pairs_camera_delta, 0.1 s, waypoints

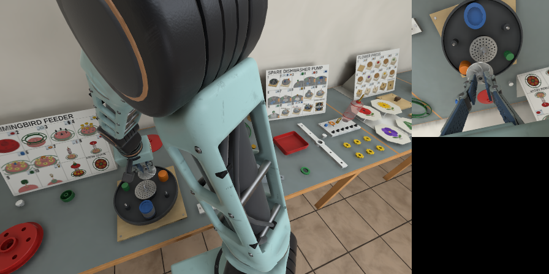R -224 114 653, -9 47 88, -95 23 -22, 19. Base. Camera 727, 0 -70 -71

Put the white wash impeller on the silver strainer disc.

position x=-8 y=+18 z=-16 rotation rx=-1.0 ry=-0.7 rz=+0.0 grip=-18 | base forward=+0 left=+0 turn_left=+0.0
